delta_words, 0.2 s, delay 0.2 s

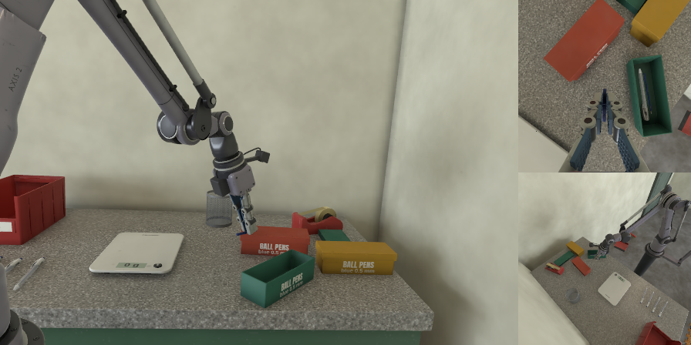R -10 264 751, 29 93 24, 64 0 -77, 5. Camera 371, 1 19 98, 100 -5 0

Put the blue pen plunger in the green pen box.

R right 62 down 8 near 59 ccw 8 open 1
